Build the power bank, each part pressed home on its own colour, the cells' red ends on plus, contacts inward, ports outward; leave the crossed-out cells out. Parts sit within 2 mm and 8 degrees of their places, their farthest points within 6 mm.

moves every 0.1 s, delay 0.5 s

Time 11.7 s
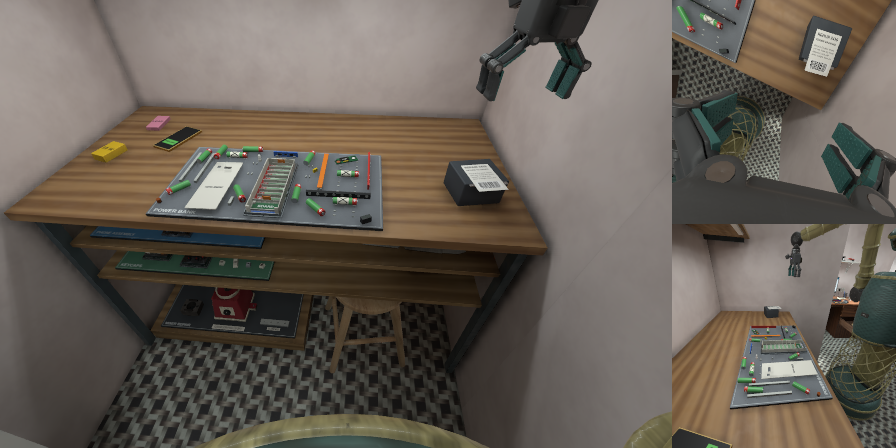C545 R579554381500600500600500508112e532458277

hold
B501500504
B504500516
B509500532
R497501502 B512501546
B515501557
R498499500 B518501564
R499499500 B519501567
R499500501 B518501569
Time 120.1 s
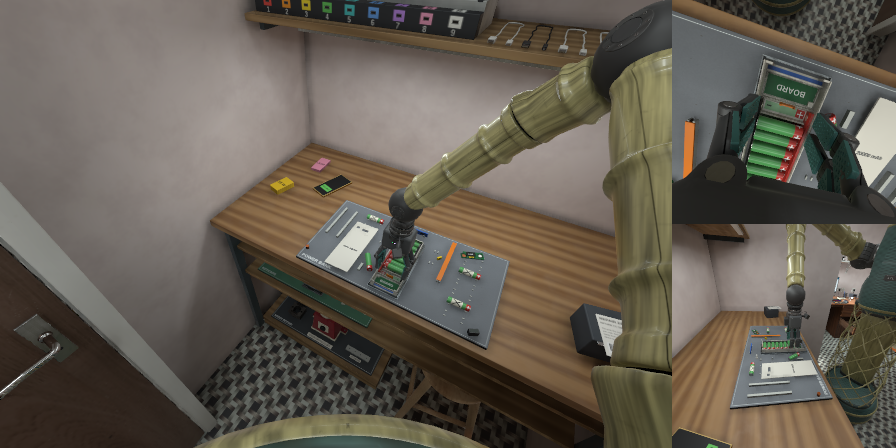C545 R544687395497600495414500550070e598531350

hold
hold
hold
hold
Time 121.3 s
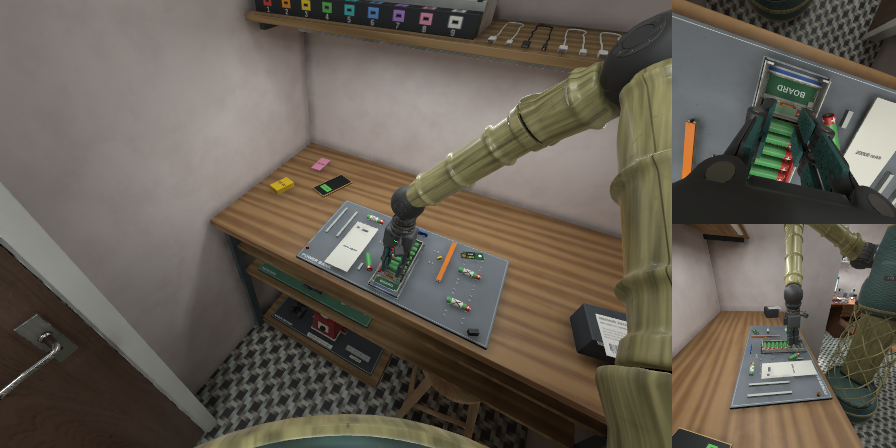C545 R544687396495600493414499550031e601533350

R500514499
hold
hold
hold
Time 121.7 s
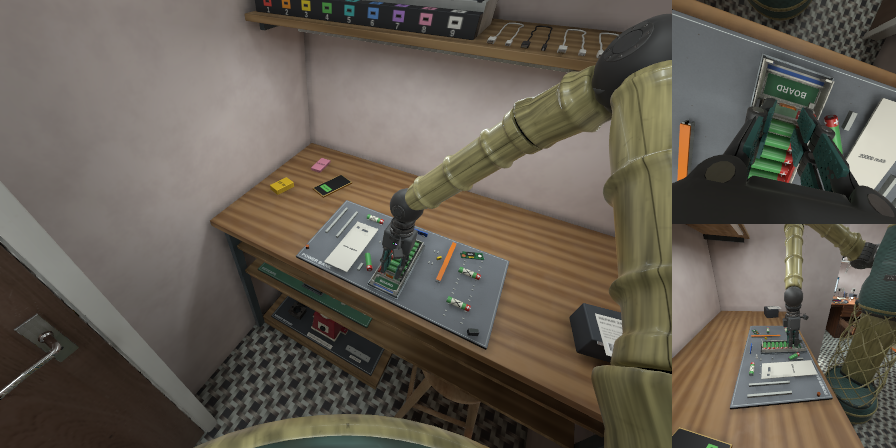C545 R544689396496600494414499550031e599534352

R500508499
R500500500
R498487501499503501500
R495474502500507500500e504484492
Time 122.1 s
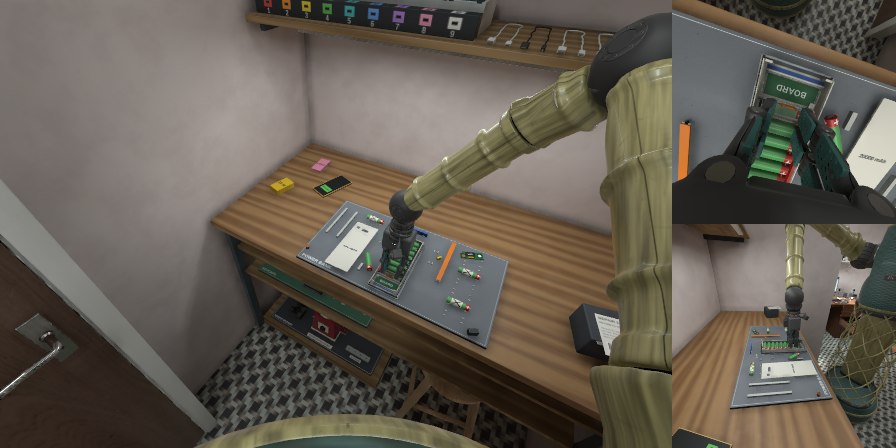C544 R544689396497600495414500550032e598534352

R488475505501515499500
R482486509501524499500
R478497512501528499500
R479503513501529498540
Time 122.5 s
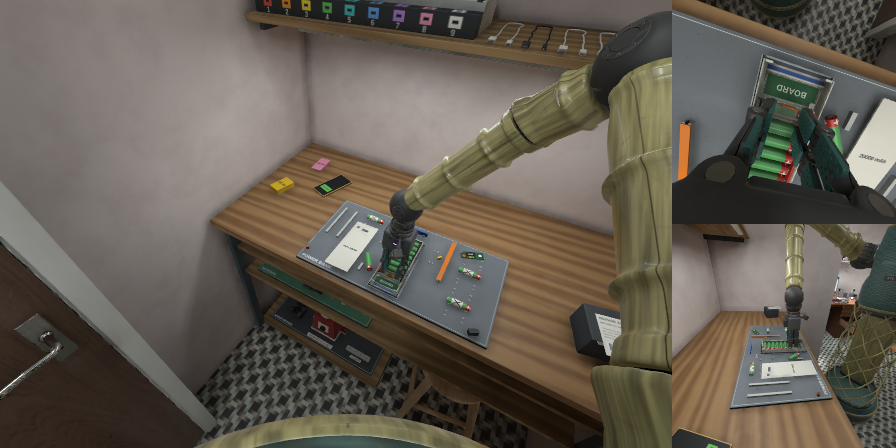C545 R544688396496600494414500550031e599533351

R479504513501529498540
R479503511501529498540
R479505511501528498540
R480509511501527498540
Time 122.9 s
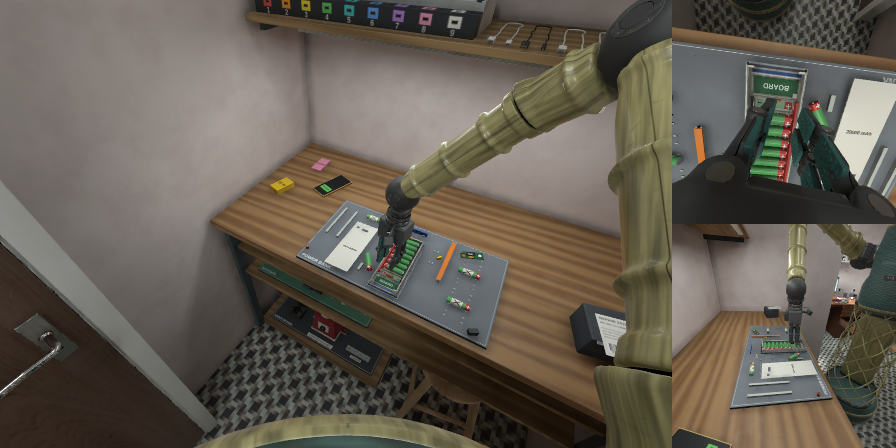C545 R539680399496600496427499569031e594526350

R485513508501520499540
R492514504500511500519
R498510502500505500500
R500506500
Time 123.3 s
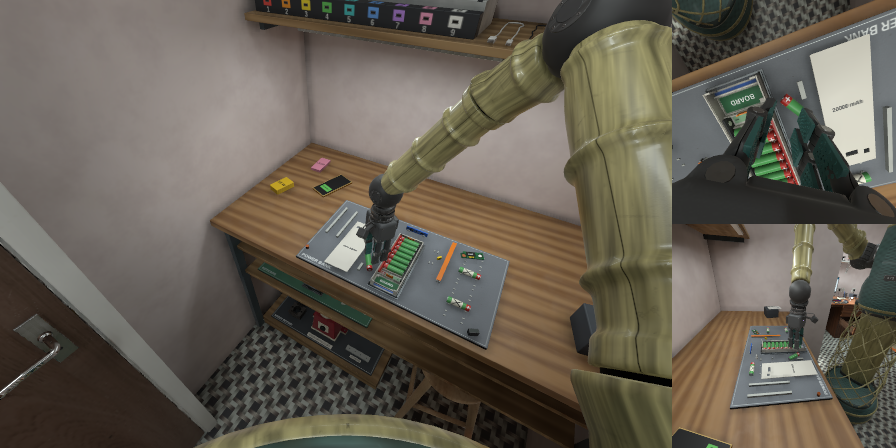C545 R529681404497600499465500594031e577524353

hold
hold
hold
hold
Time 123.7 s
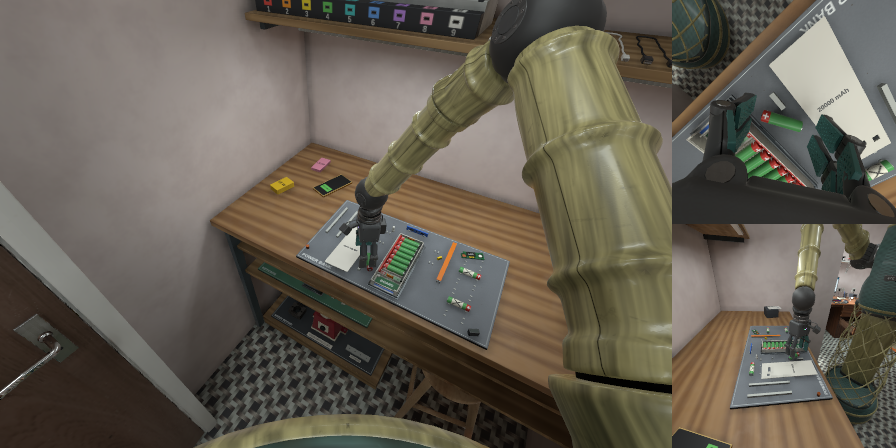C545 R523686407499600499494501600078e564527355

hold
hold
R500503500
R500507500
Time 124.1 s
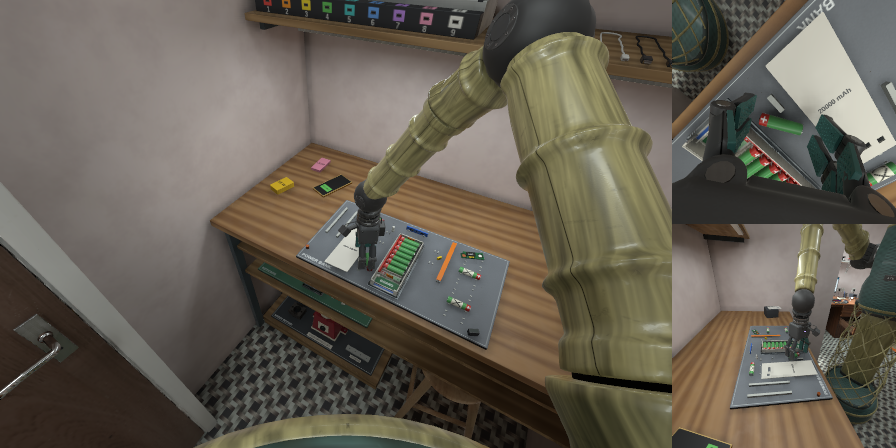C545 R523688407499600499496501600078e563528356

R500509500
R500508500
R500505499
R499503499
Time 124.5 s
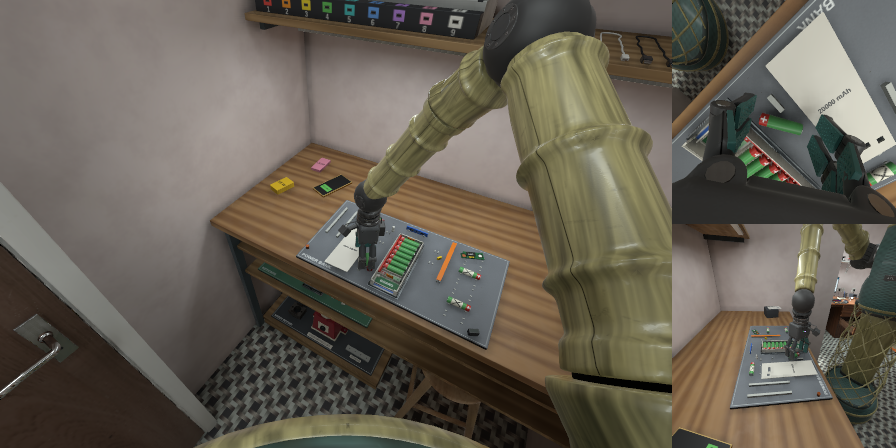C545 R523688407499600500496500600078e563528356

hold
hold
R500500500500500499475
hold
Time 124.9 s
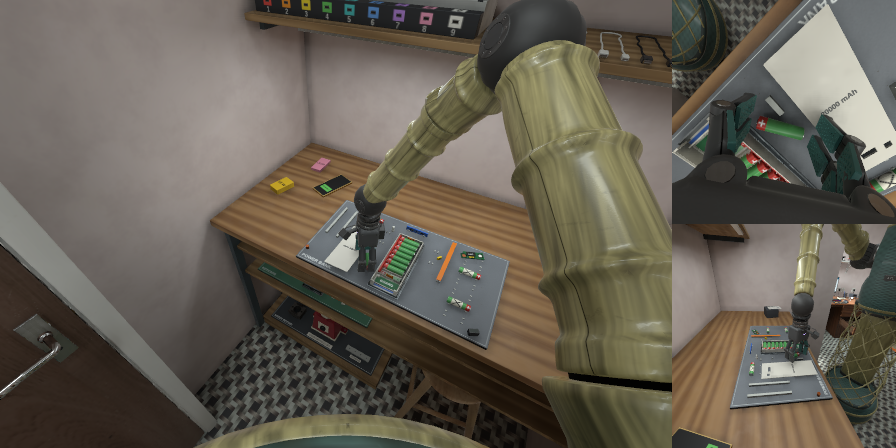C545 R523692407499600499496501600078e562531357

hold
hold
hold
hold
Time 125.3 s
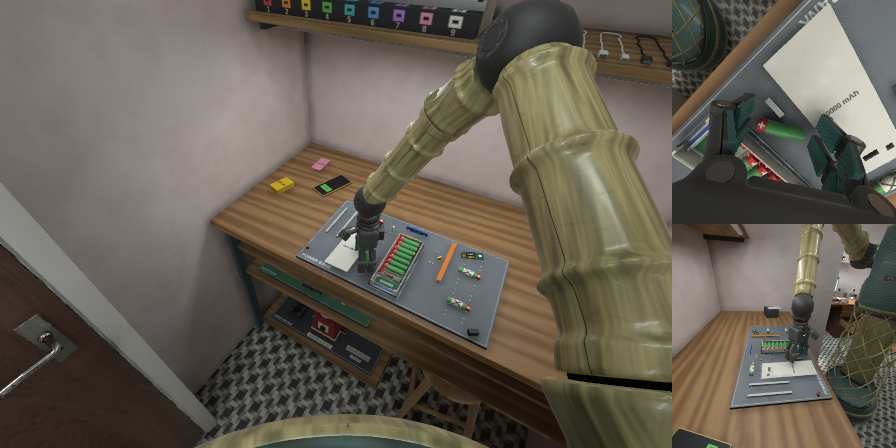C545 R523692407499600499496500600078e562531357

hold
hold
R500494500
R500486500500501500500
R501476499500503500500
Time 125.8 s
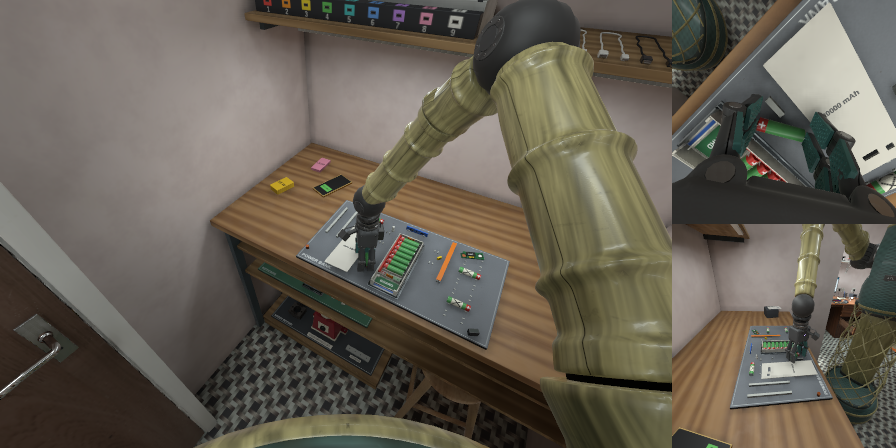C545 R523692407500600500496500600064e561531357

R502471499500507500500
R505476497500517500500
R509484496500525500500
R510491496500528500500
R509495495500529500500
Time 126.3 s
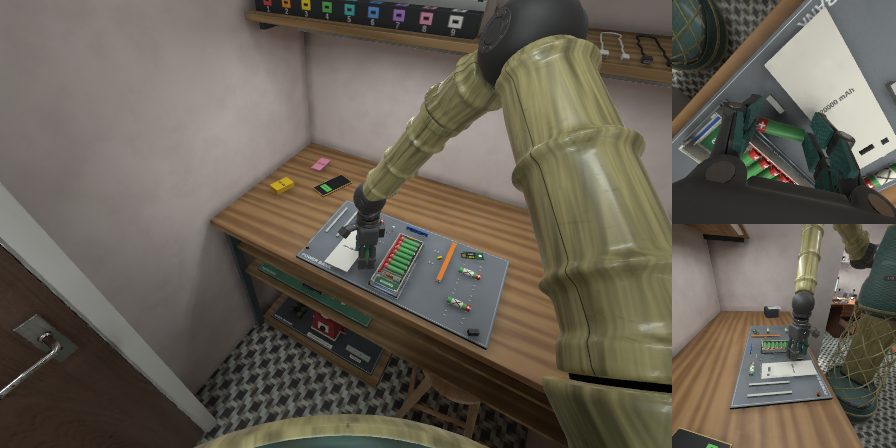C545 R523688407500600499497501600064e562529356

R510497494500529499500
R510498495500528499500
R510500495500529500500
R510500495500529500500
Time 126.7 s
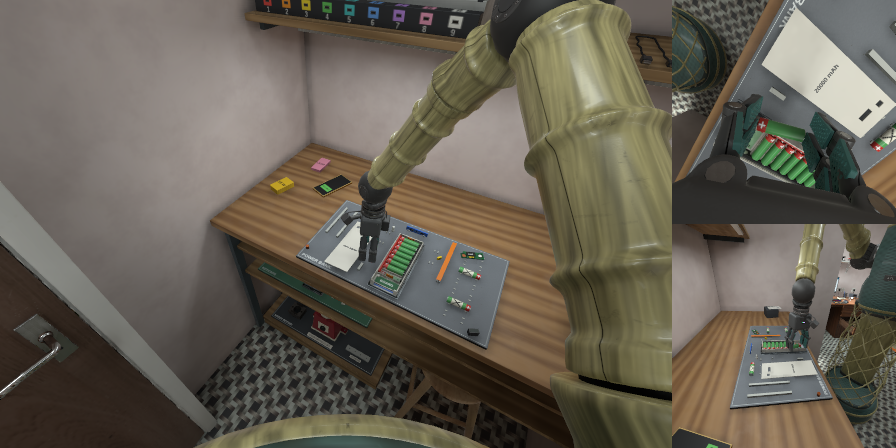C545 R526679406499600500525500597064e561520352

R510500495500528500500
R509499495500528500500
R510499494500529500500
R510500494500529500500
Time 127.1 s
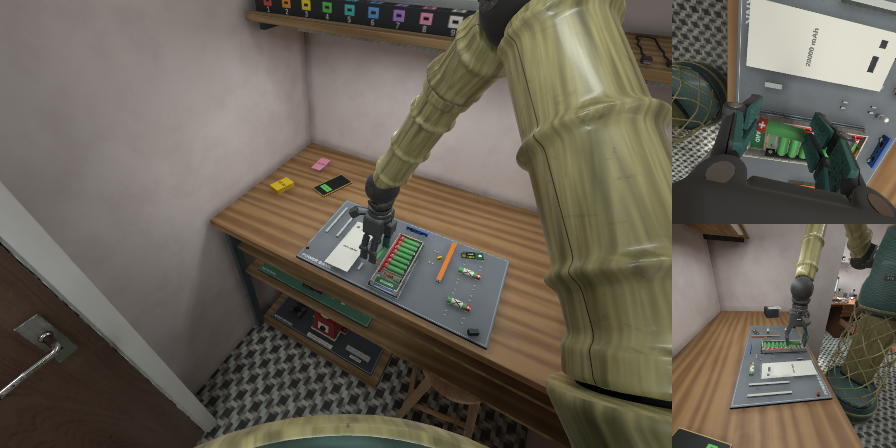C545 R531678404500600500565500576064e556515350

R510500495500528500500
R509500495500528500500
R510500495500528499500
R510501495500528499500
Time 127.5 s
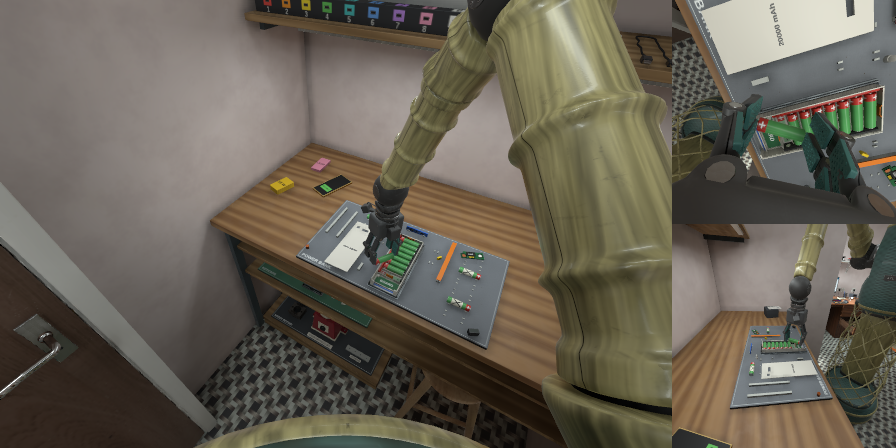C545 R535678402500600500591500540064e551513348

R510504495500529500500
R509507495500527500500
R507512496500520500500
R504514498500512500500
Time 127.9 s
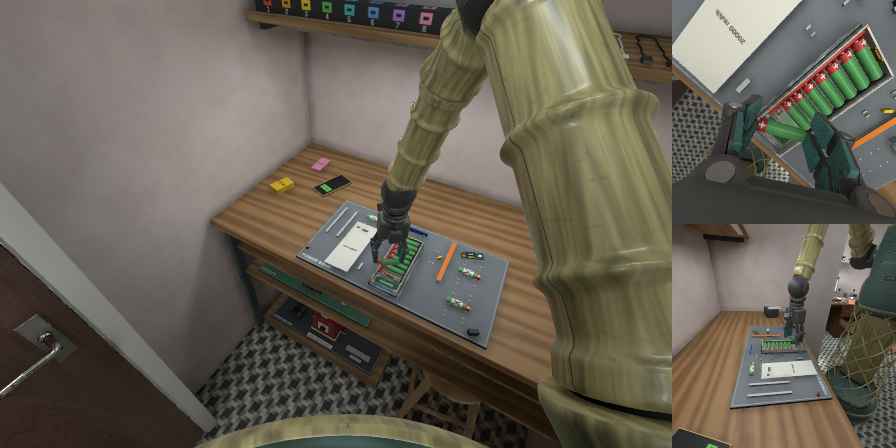C545 R539678399499600500600501497064e547512347

R501511499500505500500
R500505500
hold
R500500499
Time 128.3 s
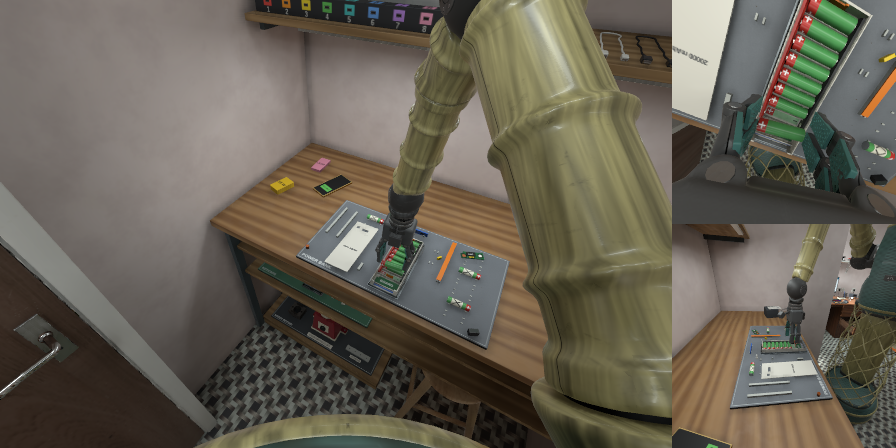C545 R544681397500600500590500456064e543512347

hold
hold
hold
R500505500500501500500
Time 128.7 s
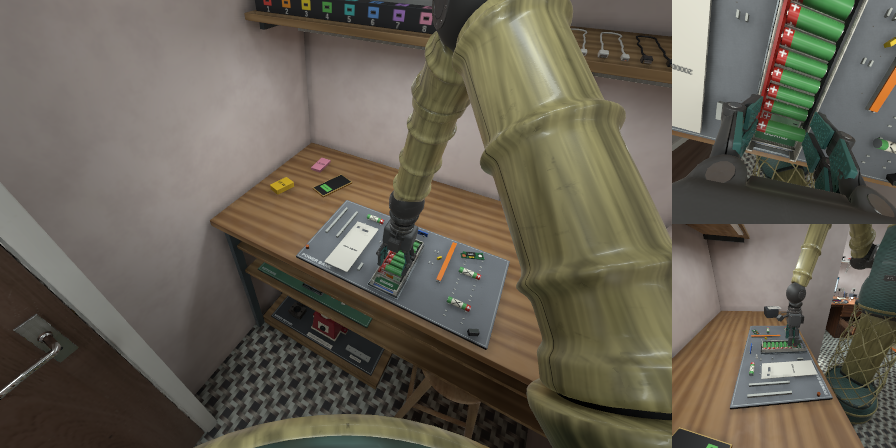C545 R545685397500600500587500450064e543516349

R500509499
R499509499
R499505500
hold
R500500499500500501510
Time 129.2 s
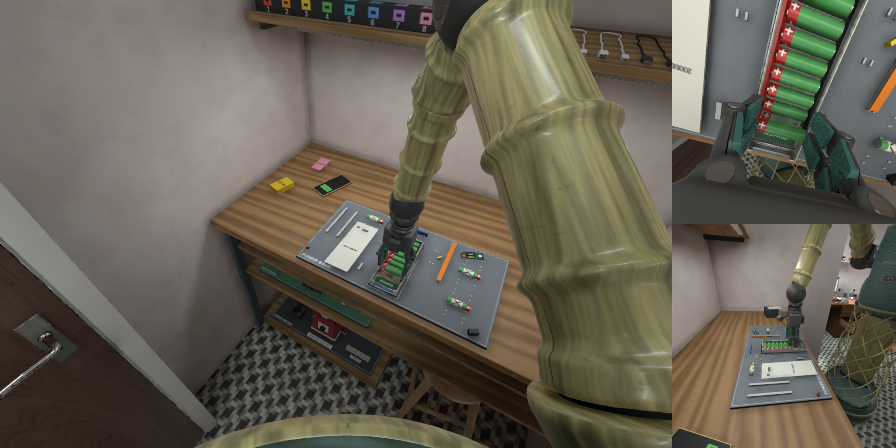C545 R545685397500600500587500450064e543516349

R500500500500500501506
hold
hold
R499499499500500499500
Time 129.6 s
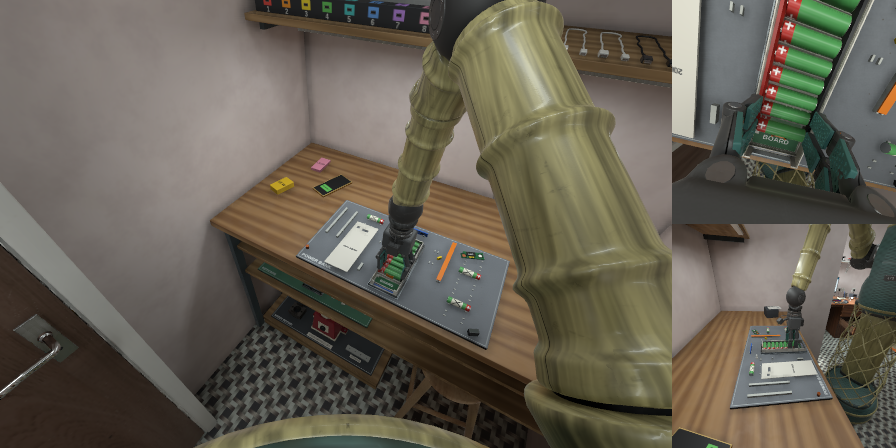C545 R544689397500600500586500449064e543519351

R500497499501500498500
R500495499503500498500
R499493499504500498500
R499493499504500498500
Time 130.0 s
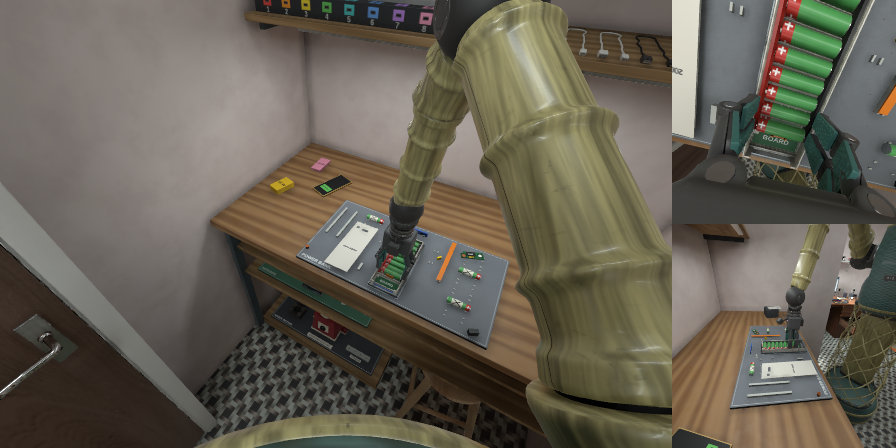C545 R544689397499600500586501449070e544519351

hold
hold
hold
R500500500500500500461
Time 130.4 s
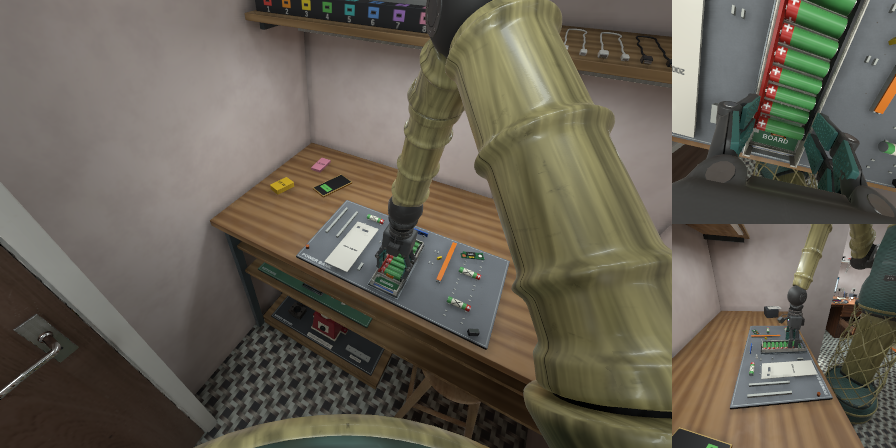C545 R545687396501600502586500449070e541518350

hold
hold
hold
hold
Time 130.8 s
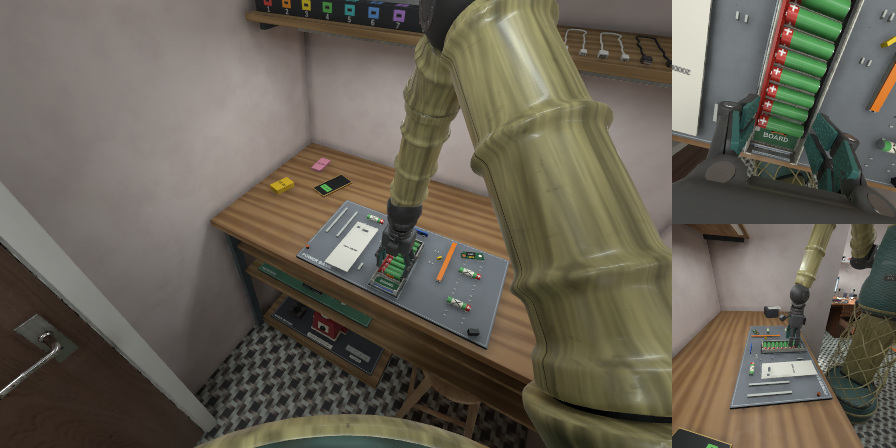C545 R544686396503600505586500449070e539516349

hold
R500501500
R500505500
R500507500
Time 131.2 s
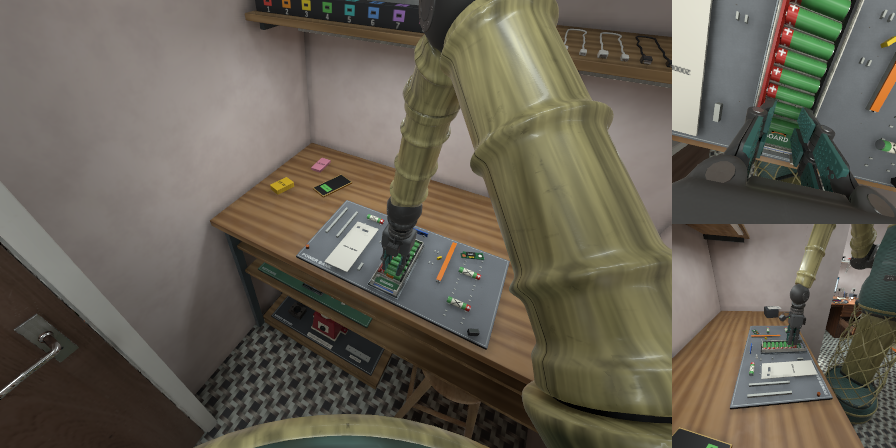C545 R544686396503600505586500449031e539516349

R499507500
R500508500
R500511500
R500511500
R500513500
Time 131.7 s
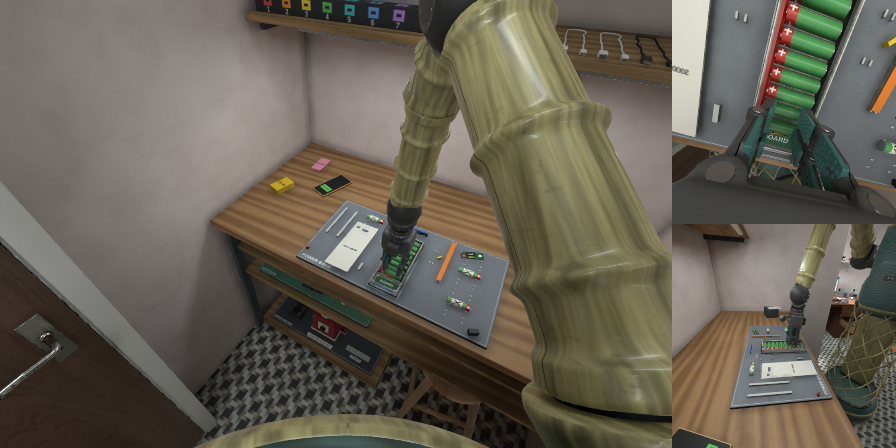C545 R545687396503600505586500449031e539517349

R500514500
hold
hold
R500514500
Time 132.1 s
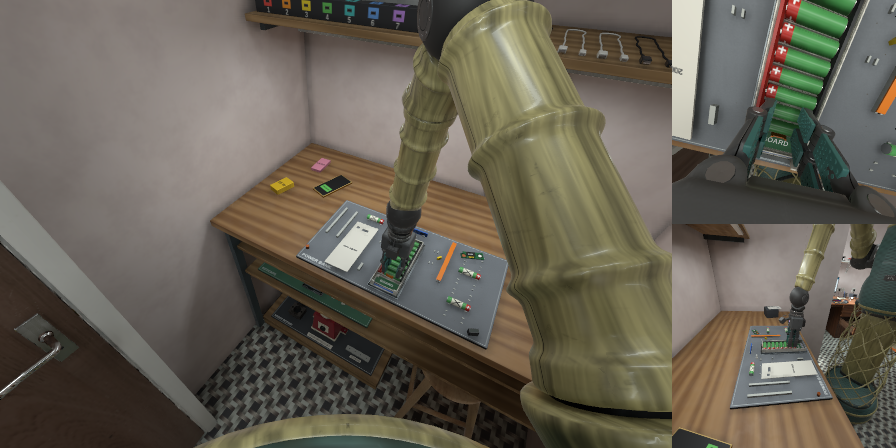C545 R544689397503600505586500449031e539519350

hold
hold
R500508500
R500501500
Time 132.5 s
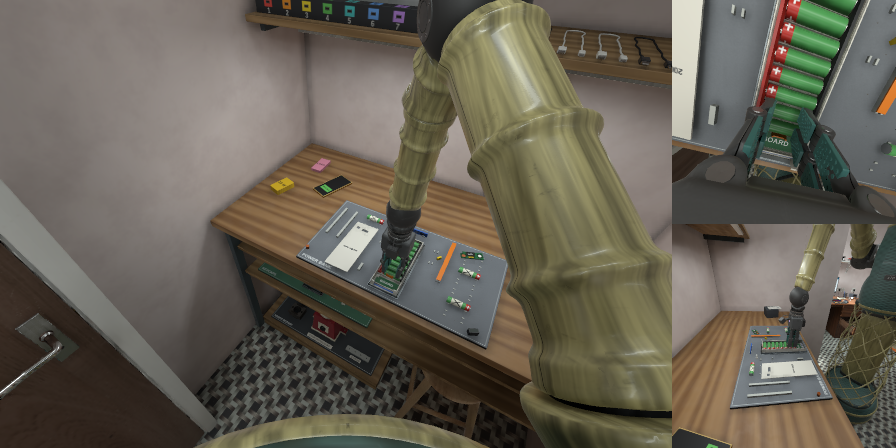C544 R545689397503600505586500449032e539519351

R502487500
R506474501
R518474502
R530484503499500500500
R542496506498500501500
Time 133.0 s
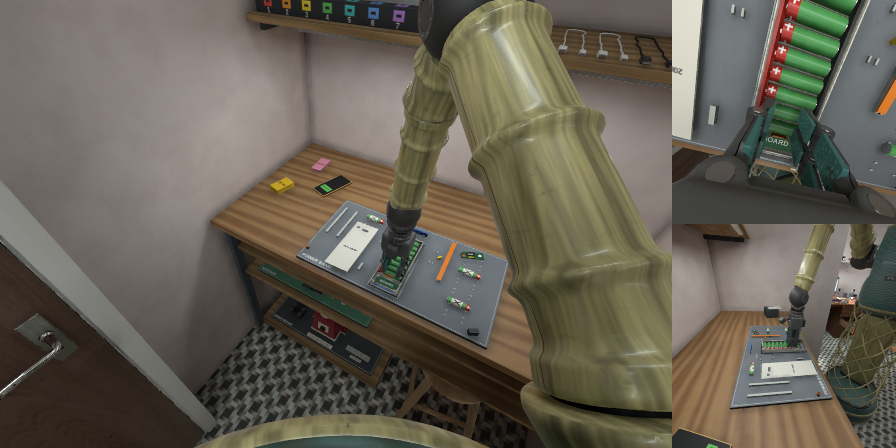C545 R544689397502600504586500449031e539519350

R550502509498500501496
R551504507498500501500
R550503506498500501500
R544504505498500501500
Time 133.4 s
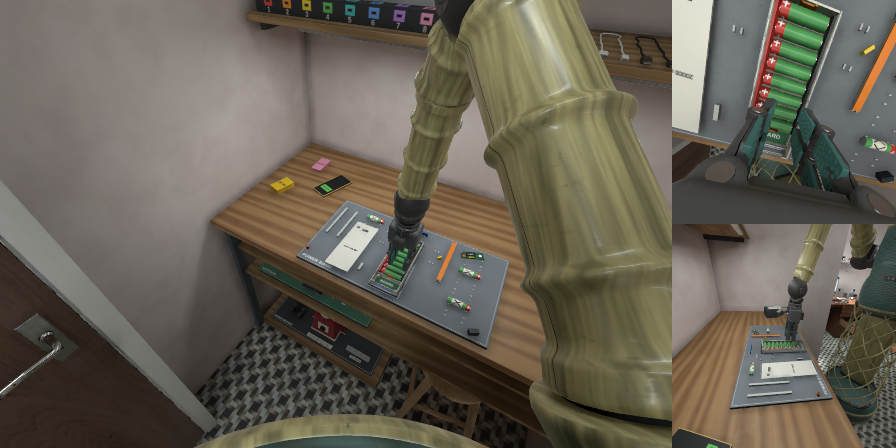C544 R550680398503600505586500449031e542512347

R538508505498500501500
R524512504
R511513502
R502509500
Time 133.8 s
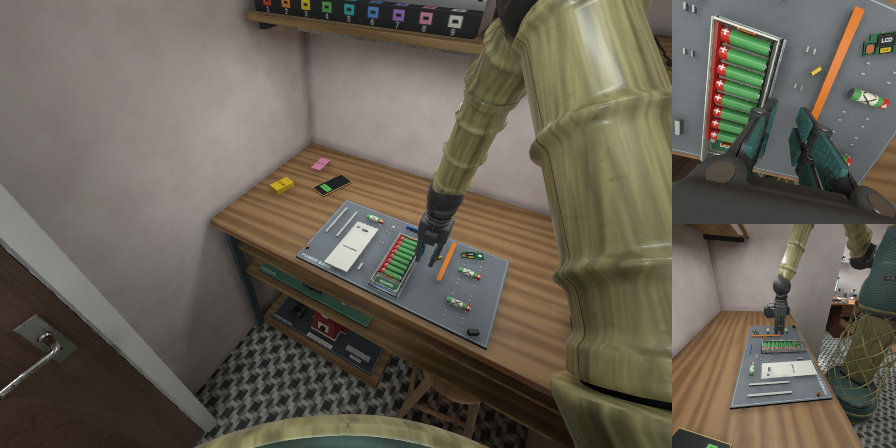C545 R571681400501600502586500449027e559513348

R499504500
R499501500
hold
hold
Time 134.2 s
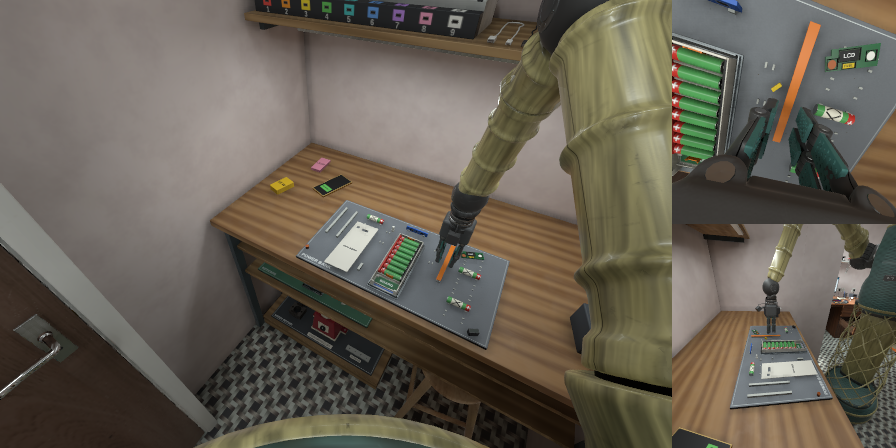C545 R585685403499600499586500449027e573518350

hold
hold
R499505499
R500511499
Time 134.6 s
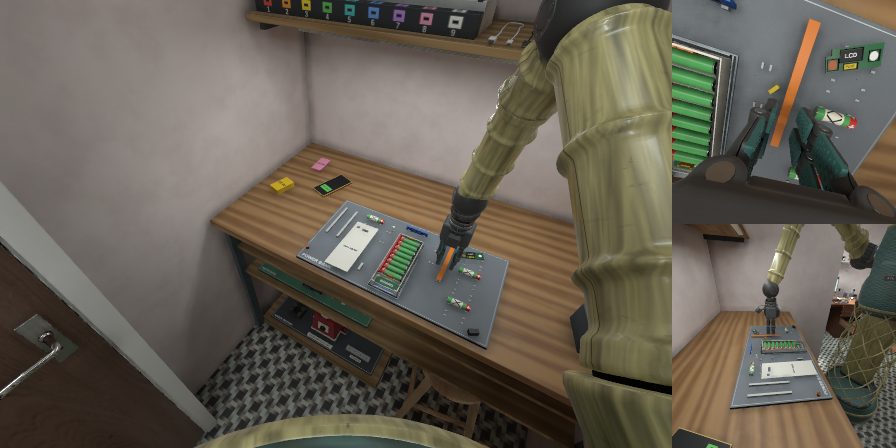C545 R586687403500600500586500449027e574520351

R500514500
R500513501
R500509500
R500505499
hold
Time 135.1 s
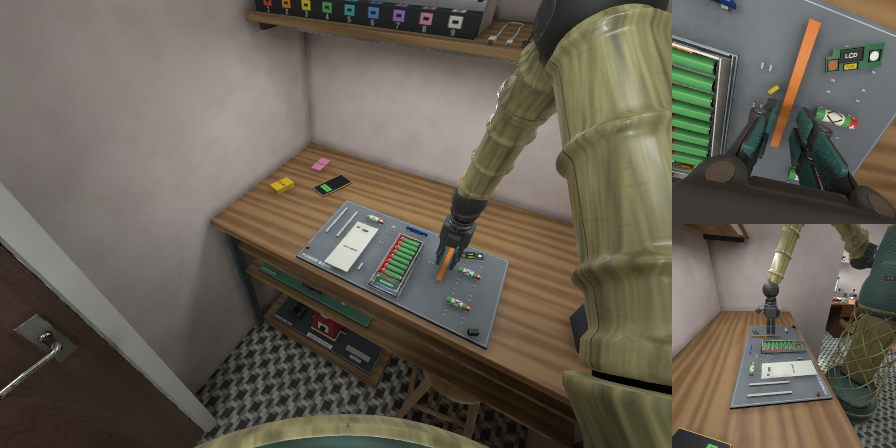C545 R586688403500600500586500449027e574521352

hold
R500500500500500500483
hold
R499499499
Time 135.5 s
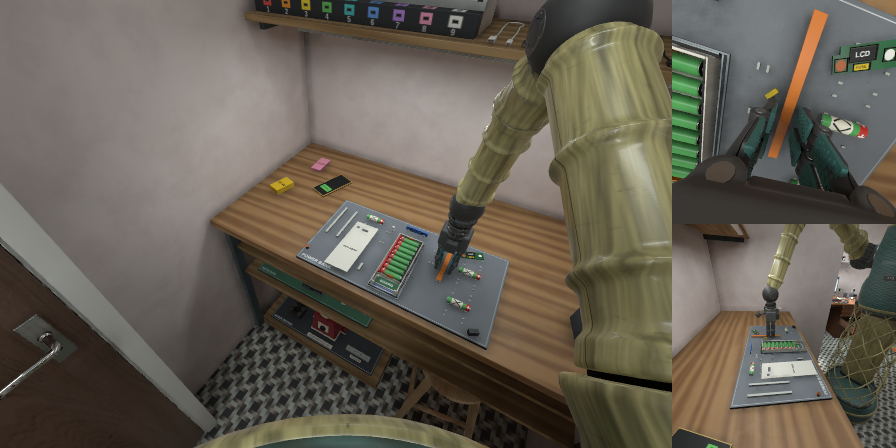C545 R586693403500600500586500449027e575525353

hold
hold
R500500500500500500496
hold
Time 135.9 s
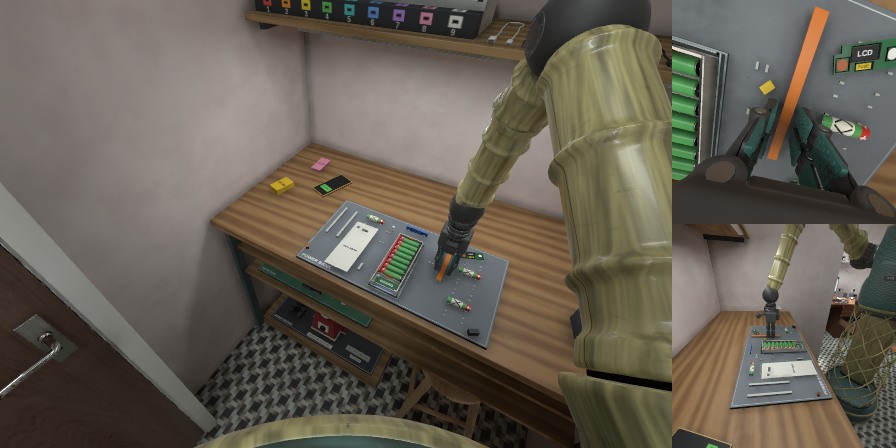C545 R586694403500600500586500449023e575526354

hold
R499493500
R498485500
R494476500
R486472500e491478490
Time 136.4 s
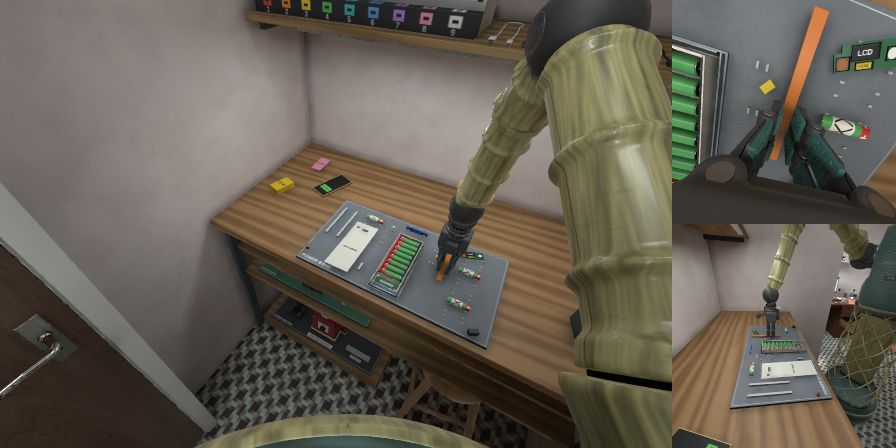C545 R586694403500600500586500449014e575526354

R471479501
R457490502
R449497502
R446499502
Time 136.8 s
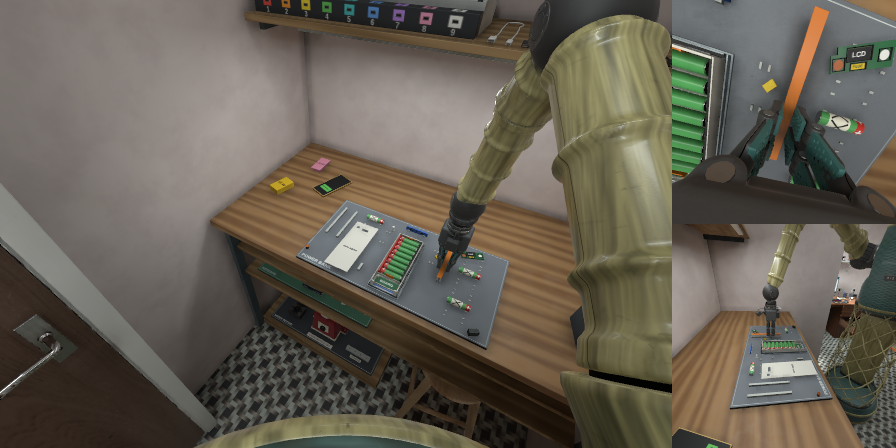C545 R585690403499600500586500449014e574523353

R450501501
R458504501
R472510501
R487515501
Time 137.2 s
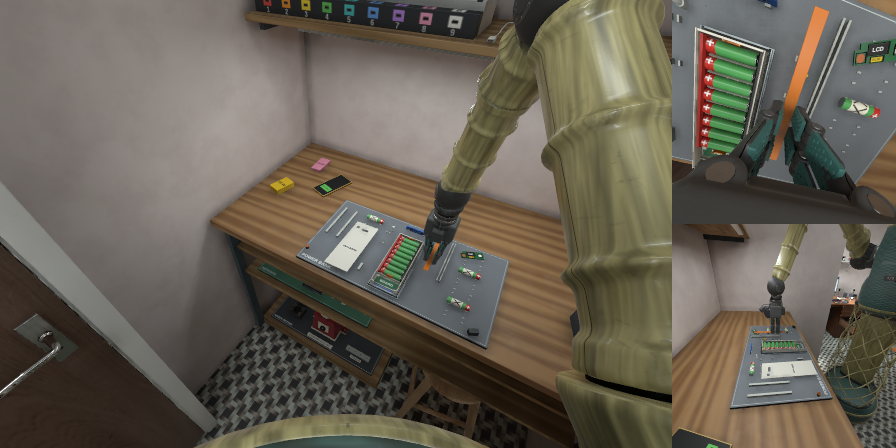C545 R571682403500600500586500449014e566516350

R495512500
R499505500
R500501499
hold
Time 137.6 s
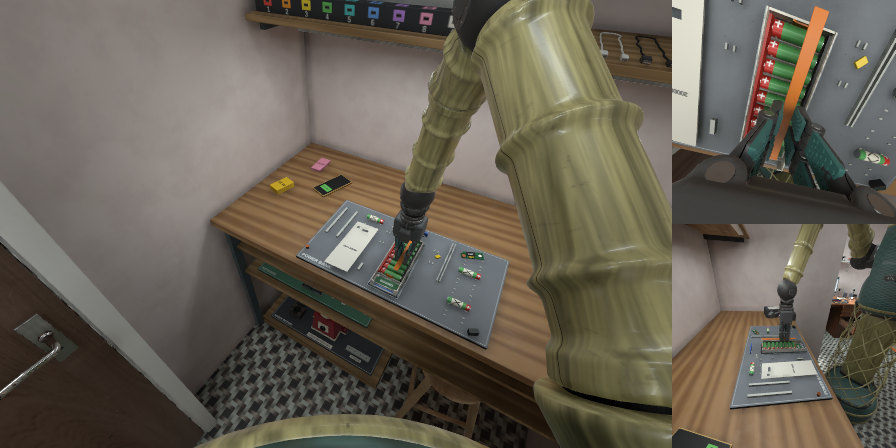C545 R551683404500600500586500449014e549517350

hold
hold
R500500500
hold
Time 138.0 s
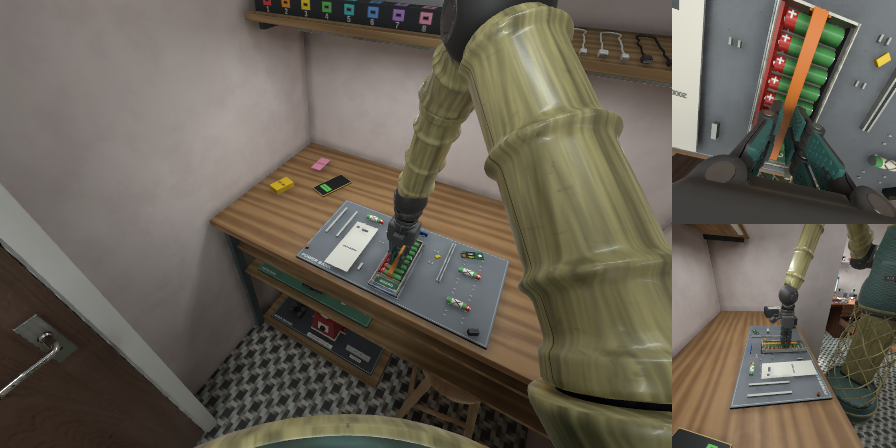C545 R548687404499600500586500449014e546520352

hold
R500500500
R501501501501500499500
R501502501
R500503500
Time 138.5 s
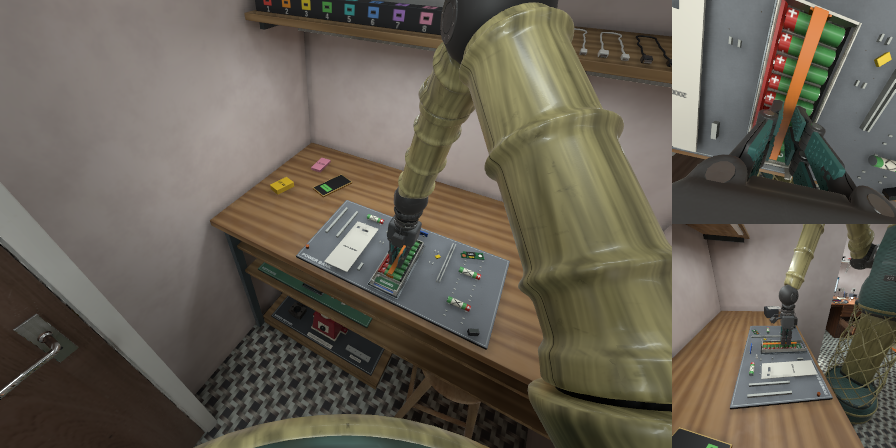C545 R548687404499600500586500449014e547520352

hold
R500501500
hold
R500500499500500500510
R500500499500500500505
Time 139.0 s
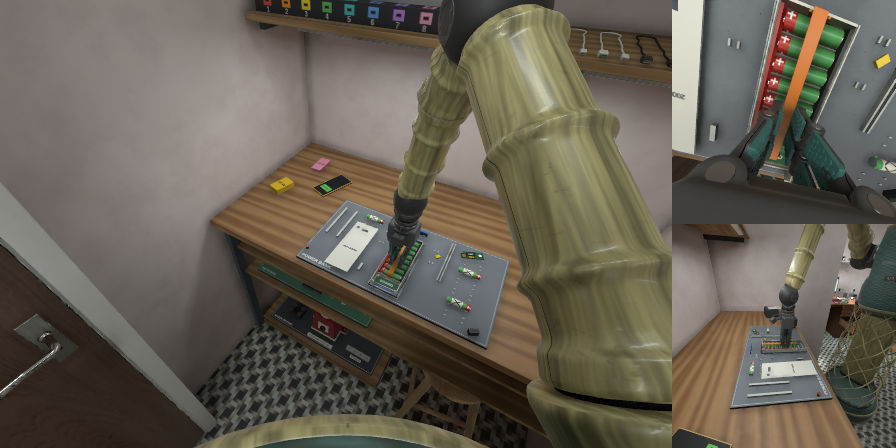C545 R549688404500600500586500449014e546521352

hold
hold
R499499500
R499497501
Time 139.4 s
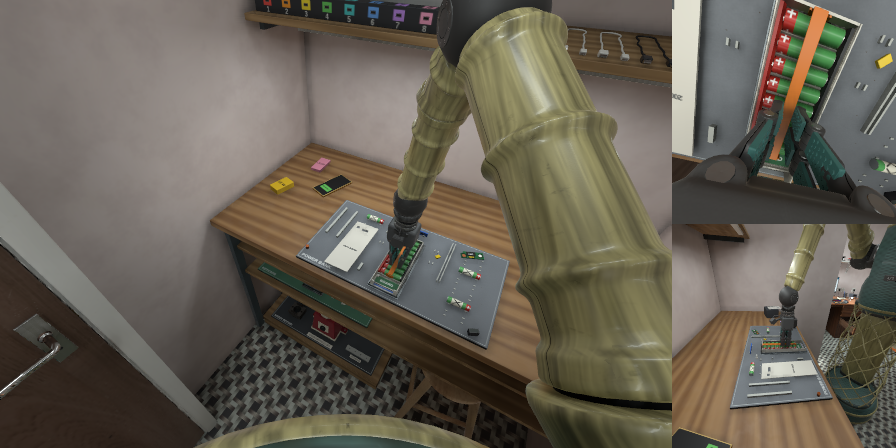C545 R549689404500600500586500449014e546522352

R500495502499500501500
R504497507
R508499513
R509500514
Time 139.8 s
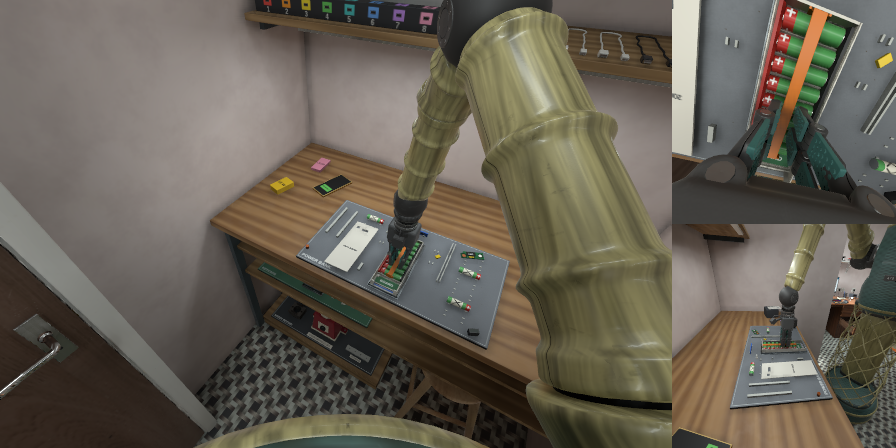C545 R549689404500600500586500449019e546522352

R507500510
R504500506
R501499502
R500500501
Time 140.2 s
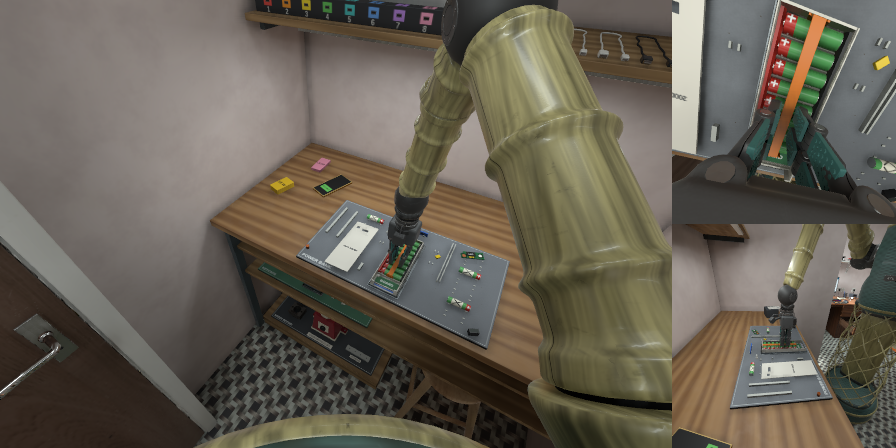C545 R549688405499600500586500449019e548521353

R500500500500500500481
hold
hold
hold
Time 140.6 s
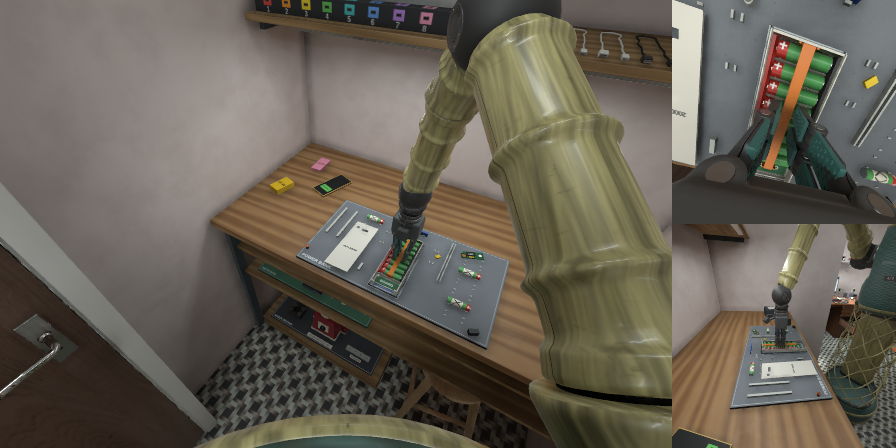C545 R552688410499600499586500449019e550523353

R500500500
R500503500
R500506500
R500507500
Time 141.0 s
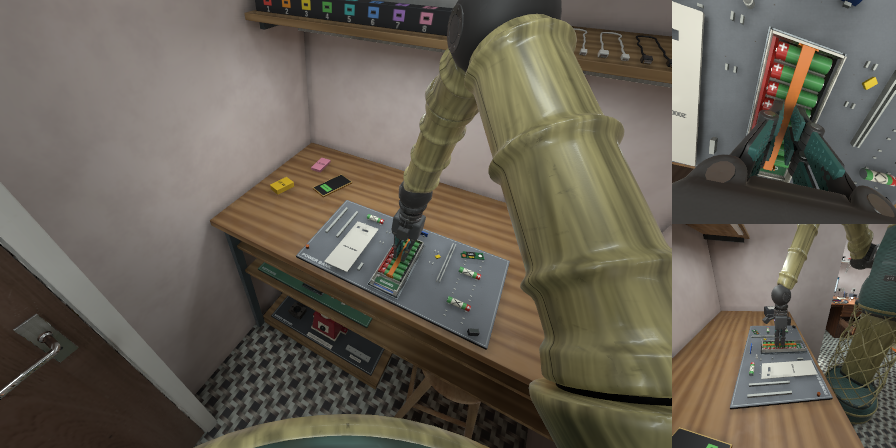C545 R552688410499600499586500449003e550523353

R500509500
R500512500
R500515500
hold
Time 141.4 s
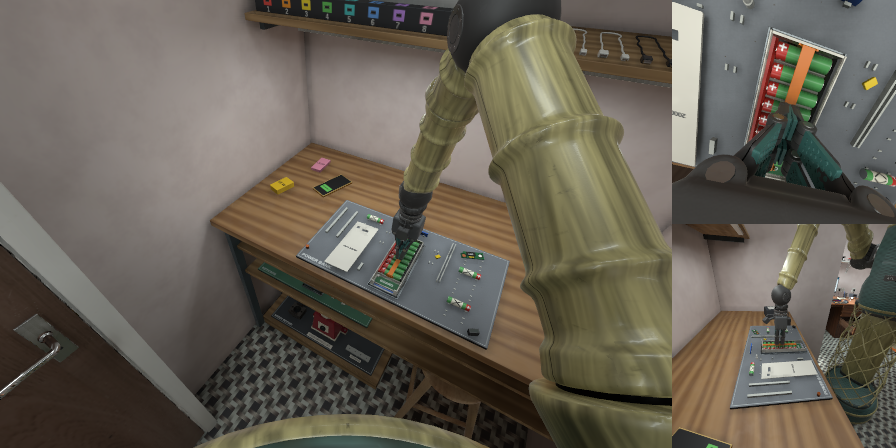C545 R553688410499600499586500449000e550524354

R500514500500500500500
hold
hold
R500508500
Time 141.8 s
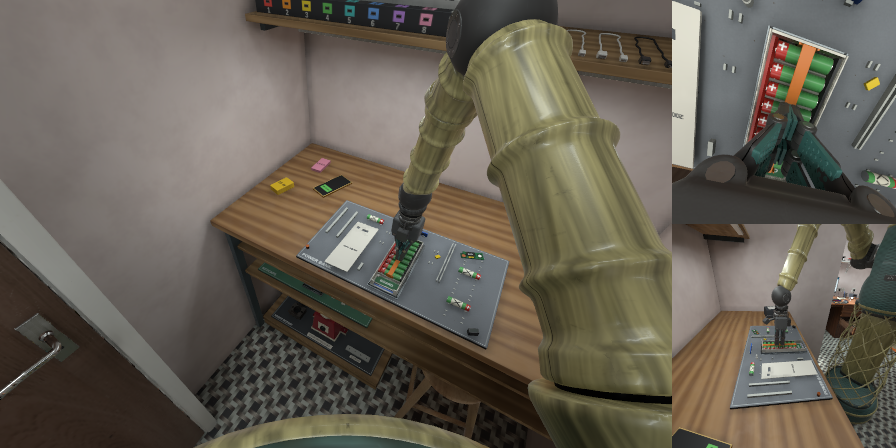C544 R553689411499600500586500449000e550525355

R500501500
R502488501498498501500
R506475502496494502500
R513475502490488505500
R520484504485483507500
R525494506482480506500
